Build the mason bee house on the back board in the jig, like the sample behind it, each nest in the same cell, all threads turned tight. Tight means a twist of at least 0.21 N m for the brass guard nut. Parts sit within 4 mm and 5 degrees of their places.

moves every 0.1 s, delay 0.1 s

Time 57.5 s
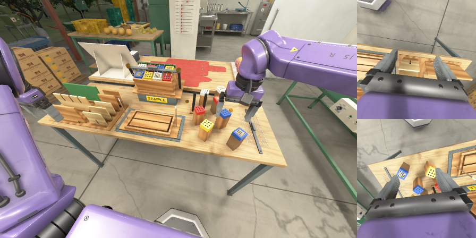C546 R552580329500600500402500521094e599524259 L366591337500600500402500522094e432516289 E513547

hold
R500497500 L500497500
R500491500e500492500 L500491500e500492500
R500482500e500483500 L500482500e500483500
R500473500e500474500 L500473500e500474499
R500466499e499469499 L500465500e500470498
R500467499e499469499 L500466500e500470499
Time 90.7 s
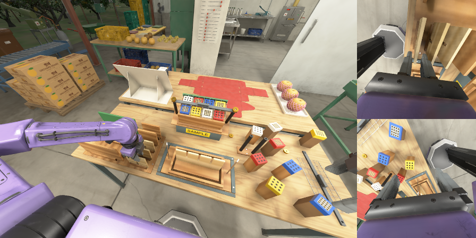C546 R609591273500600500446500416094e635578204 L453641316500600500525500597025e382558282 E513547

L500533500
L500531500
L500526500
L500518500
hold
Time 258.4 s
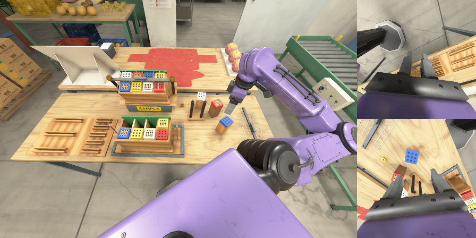C556 R563609339500600500447500415072e622584288 L387588238500600500422500562026e387575165 E469557

R513537503500526500500
R512542502500525500500e499520480
R510542501500519500500e498520481
R507537501500512500500e497519486
R503525500500506500500
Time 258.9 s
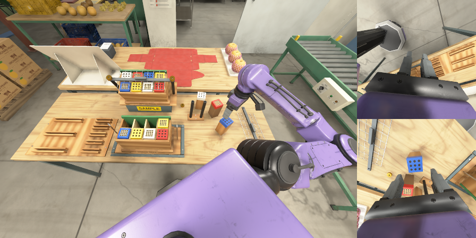C556 R568625340500600500421500439072e622592279 L387588238500600500422500562026e387574165 E469557

hold
hold
hold
hold
hold
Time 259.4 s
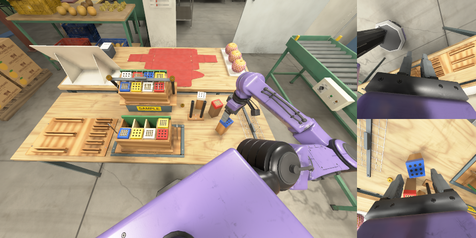C556 R568630340500600500419500441072e622593278 L387588238500600500422500562026e387574165 E469557

hold
R501505500
R501511499
R502517498
R502521498
R502522499
R501521499e496511494
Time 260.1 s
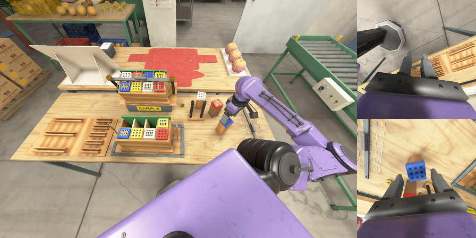C556 R569635340500600500419500441072e621595276 L387588238500600500422500562026e387574165 E469557

R500515500500501500500e497509496
hold
R500503500
hold
hold
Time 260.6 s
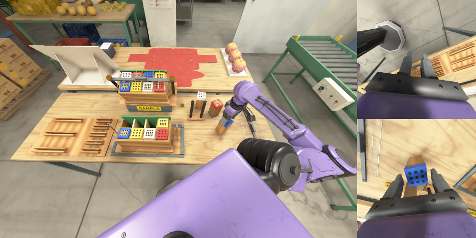C556 R569639340500600500418500442072e620598275 L387588238500600500422500562026e387574165 E469557

R500500500500500500476
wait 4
R500500500500500500495
hold
hold
R500492500
R500482500
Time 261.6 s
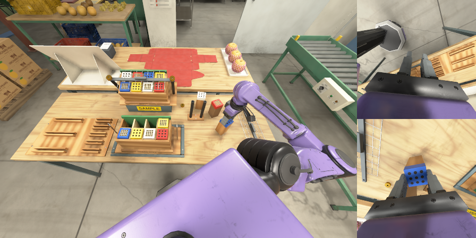C556 R569639340500600500418500442052e620598275 L387588238500600500422500562026e387574165 E469557

R498466500
R495453500
R488442500500502500500
R480437500500503499500e504465533
R469437500500505499500
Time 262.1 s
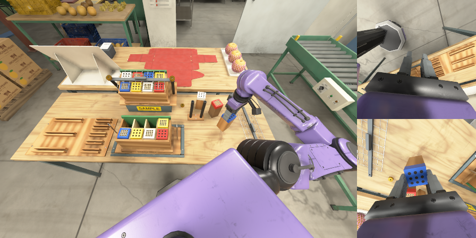C556 R567622340500600500418500443052e622589281 L387588238500600500422500562026e387574165 E469557

R460440499500507500500
R451446499499508500500
R444452498499510500500
R438459497499510500500
R434465497500511500500
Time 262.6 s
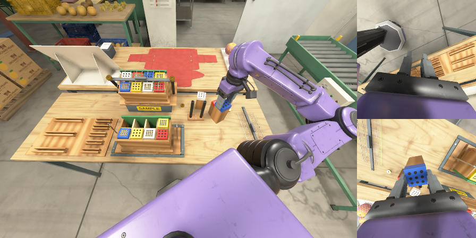C556 R551603339501600500413501451052e620577297 L387588238500600500422500562026e387574165 E469557

R432471496500512501500
R431475496500512501500
R429479495500513501500
R428482494501513500500
R428484494501513500500
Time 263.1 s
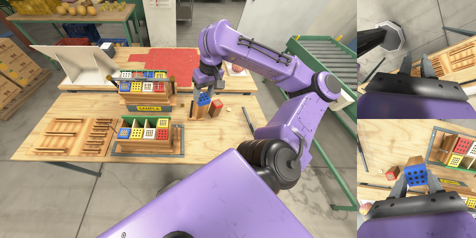C556 R522592337501600499405500467052e600561323 L387588238500600500422500562026e387574165 E469557

R428485493501513500500
R428486493500513501500
R428486492500513501500e434472523
R427488492501513501500e433475518
R427491492501512501500e431480514
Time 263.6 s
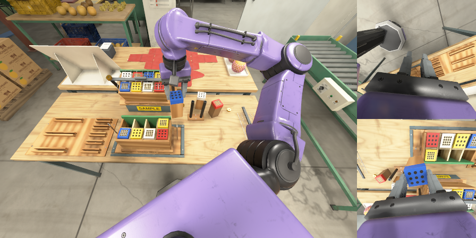C556 R497586334501600499402501482052e581551333 L387588238500600500422500562026e387574165 E469557

R428499491501512501500e432484509
R432509491501511501500e436492506
R446522493501509501500e450503505
R463532496
R481533499500504501500
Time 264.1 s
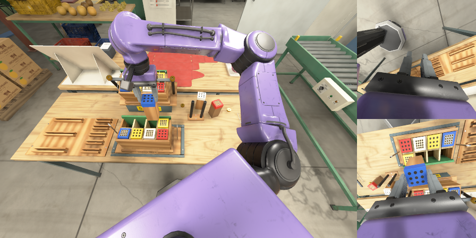C556 R470590330501600500400501497052e553547337 L387588238500600500422500562026e387574165 E469557

R493528501
R499517502500502500500
hold
hold
hold
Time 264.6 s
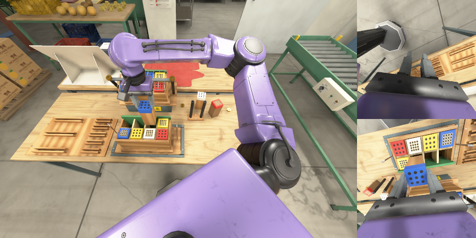C556 R467597330500600500400500500052e551550338 L387588238500600500422500562026e387574165 E469557

R500500500
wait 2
R500503500501501500500
R499506501
R499510501
R499510500
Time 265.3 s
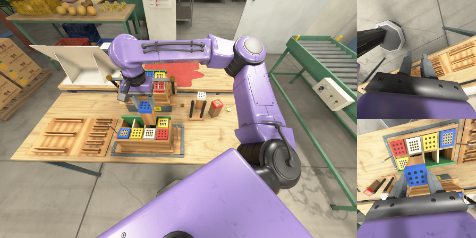C556 R467598331500600501400500501052e550550338 L387588238500600500422500562026e387574165 E469557

R500510500e501509503
R500508500
R500508500
R500508500
R500508500
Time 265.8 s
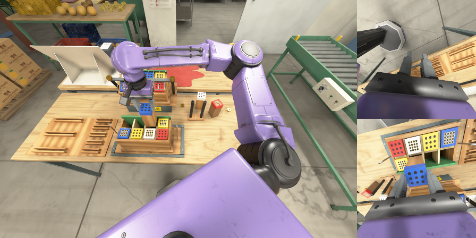C556 R467602331500600501400500501052e550553339 L387588238500600500422500562026e387575165 E469557

R500508500
R500512500
R500517500
R500526500e499514503
R500534500e500520504
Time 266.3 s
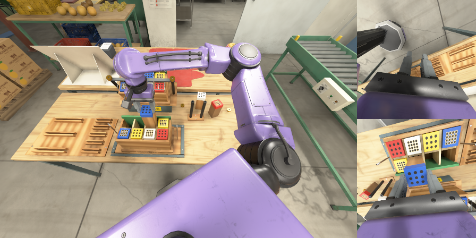C556 R467606331500600501400500501052e550554339 L387588238500600500422500562026e387575165 E469557

R500539500e499522504
R499542500e499524504
R499542500e498522503
R500541499e499524503
R500534499
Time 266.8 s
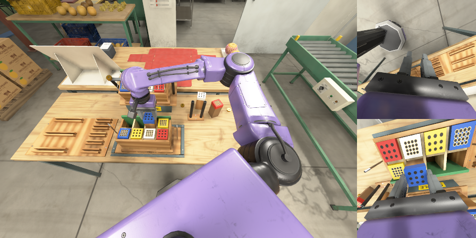C556 R467622331500600500400500501052e549564341 L387588238500600500422500562026e387575165 E469557

R500526499
R501518500
R501511500
R501506500
hold
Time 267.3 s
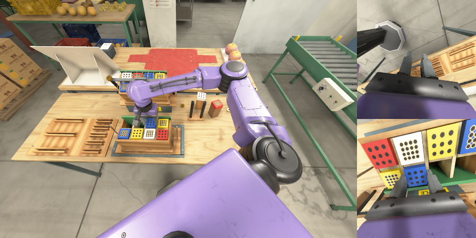C556 R467632331500600500400500501052e549569341 L387589238500600500422500562026e387575165 E469557

hold
hold
R500501500500500500510
R500501500500500500503
hold
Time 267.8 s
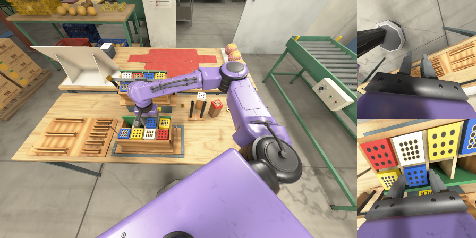C556 R467633331500600501400500501055e550569341 L387589238500600500422500562026e387575165 E469557

R500498500
R500490500
R501479501
R511467505500499500500e514484499
R525459511500497500500e527483498
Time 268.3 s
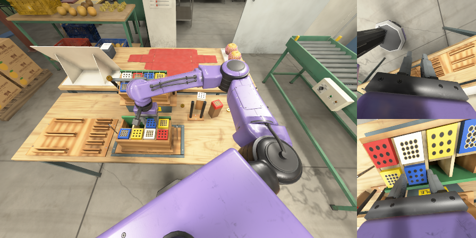C556 R467629331500600501400500501055e550568341 L387589238500600500422500562026e387575165 E469557

R543464518500495500500e546488496
R558474524500493500517e559495493
R568488528500492500500e566504489
R572496530499492500500e569510484
R573500531499492499500e568511479
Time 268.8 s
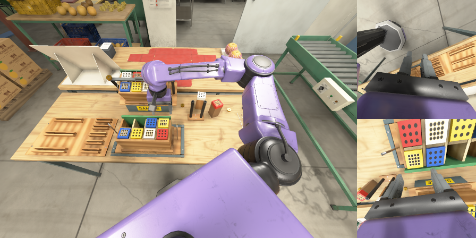C556 R485617339499600501400499493072e566563340 L387588238500600500422500562026e387575165 E469557

R574502531499492499500e565511474
R574502531500491499500e561511470
R574503531500491499500
R574503531500491499500
R574503531500491499500
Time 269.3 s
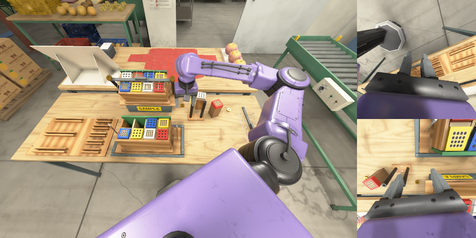C556 R513618351499600500402500482072e592568330 L387588238500600500422500562026e387575165 E469557

R573503531500492500500
R573503531500492500500
R573504530500492500500
R573506530500492499500
R569514529500493499500
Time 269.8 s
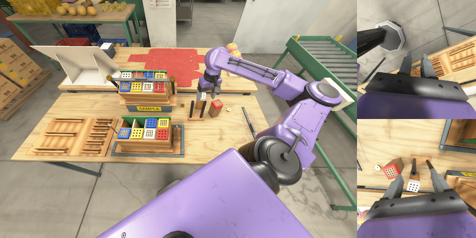C556 R540619363499600500404499471072e608570316 L387588238500600500422500562026e387575165 E469557

R563522527500494499500
R546528520500495499500
R529528512501496499500
R514521505
R506512502
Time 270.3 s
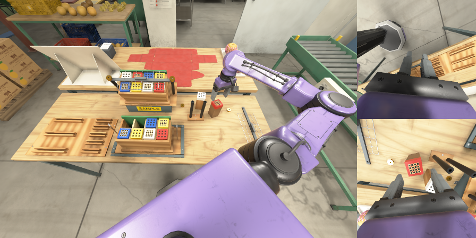C556 R561629372500600500407500463072e614572307 L387588238500600500422500562026e387575165 E469557

hold
R500501500500500500500
hold
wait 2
R500504500
R500508499
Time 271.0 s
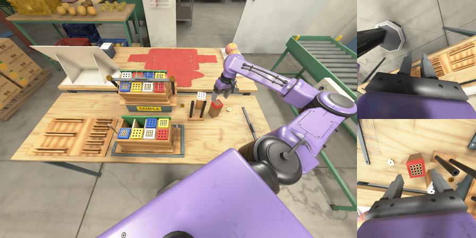C556 R561630372500600500407500463072e615573307 L387588238500600500422500562026e387575165 E469557

R500513498
R500515498
R501516498
R501517499
R501517499
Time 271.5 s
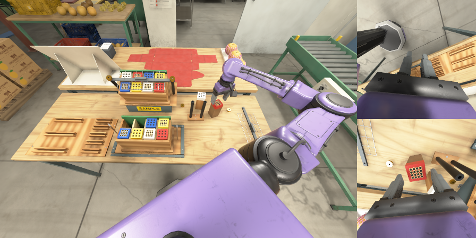C556 R561635371500600500407500463072e615573307 L387588238500600500422500562026e387575165 E469557

R500516499
R500512500
hold
R500502500
hold
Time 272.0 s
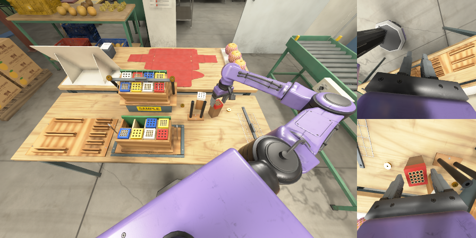C556 R561640371500600500407500463072e614573307 L387588238500600500422500562026e387575165 E469557

hold
R500500500500499500476
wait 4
R500500500500500500496
hold
hold
R500491500
R500481500
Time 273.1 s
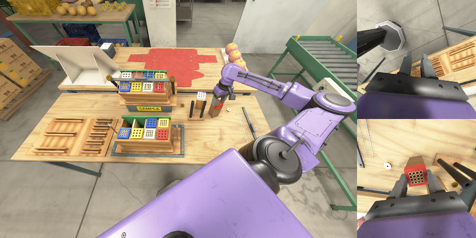C556 R561640371500600500407500462051e614573307 L387588238500600500422500562026e387575165 E469557

R499465500
R499452499
R497440498500501500500
R495432498
R490428497
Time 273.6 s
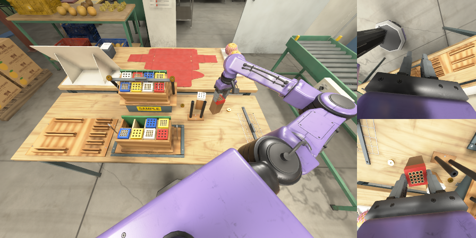C556 R561627371500600500407500463051e615573307 L387588238500600500422500562026e387575165 E469557

R484428495500501500500
R475432491499502500500
R465439487500503500500
R452454482499505500500
R441469479500506500500e475489530
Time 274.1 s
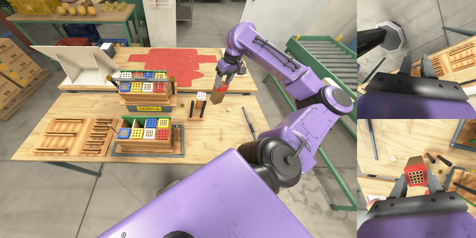C556 R555600369500600500406500465051e611570312 L387588238500600500422500562026e387575165 E469557

R433483476500507500500
R430490475500507500500
R429493474500507500500
R430493474499507500500e460486531
R430493474500507500500e456486530
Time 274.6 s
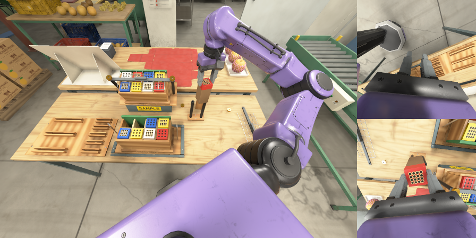C556 R530591360500600500404501473051e600564323 L387588238500600500422500562026e387574165 E469557

R430494474500507501500
R429494475500507501500
R429494475500507501500e445483523
R429493475500507501500e441483520
R429493474500507501500e440484516
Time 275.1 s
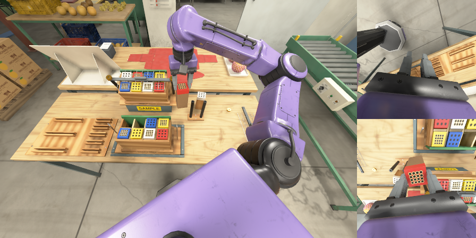C556 R500589349501600500401501483051e577557336 L387588238500600500422500562026e387574165 E469557

R430493474500507501500e438483511
R430493474500507501500e436482506
R430493475500507501500e434483502
R429494475500507501500e433485497
R430497476500506501500e433488493
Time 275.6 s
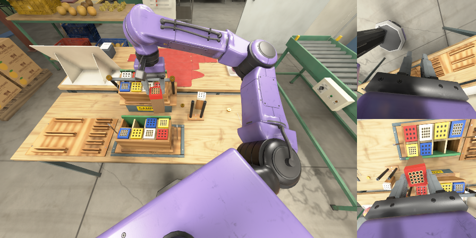C556 R476586339501600500400501492051e557551338 L387588238500600500422500562026e387574165 E469557

R434504477501505501500e437495491
R449517482501504501500e452505494
R467529489501504501500e469513498
R484533495500503501500e487517502
R495529500e497517504
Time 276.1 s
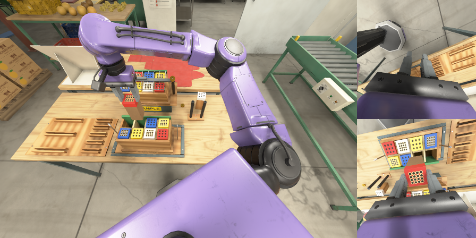C556 R453590331501600500400501499051e536550336 L387588238500600500422500562026e387575165 E469557

R500518501
hold
R500503500
hold
hold
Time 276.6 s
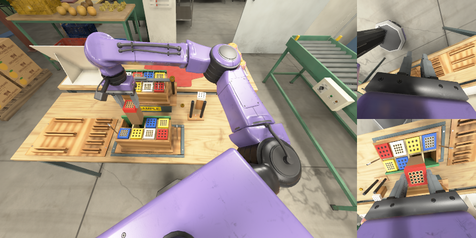C556 R451597331500600500400500500051e534554337 L387588238500600500422500562026e387575165 E469557

hold
hold
R501503500
R501507500
R501510500
R501511500
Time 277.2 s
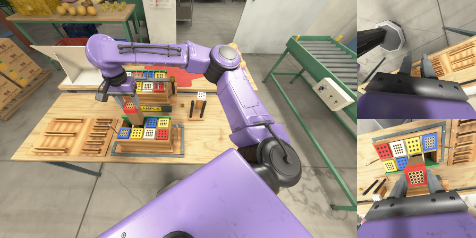C556 R452599331500600500400500500051e535555337 L387588238500600500422500562026e387575165 E469557

R500510500
R500509500
R500508500
R500508500
R500508500
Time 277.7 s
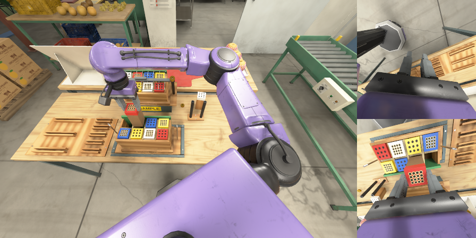C556 R452602331500600500400500500051e535556337 L387588238500600500422500562026e387575165 E469557

R500509500
R500512500e500509502
R500518500e499512502
R500526500e500518503
R500534500e499521503
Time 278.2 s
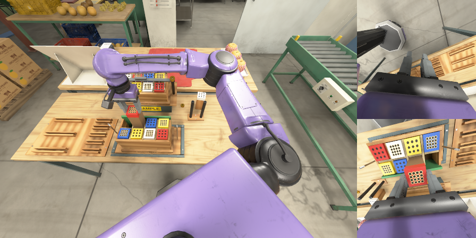C556 R451608331500600500400500500051e535560338 L387588238500600500422500562026e387575165 E469557

R499539500500501500500e500524503
R499542500e498523502
R499543500e500524502
R499541499e499523501
R499535500e499520500
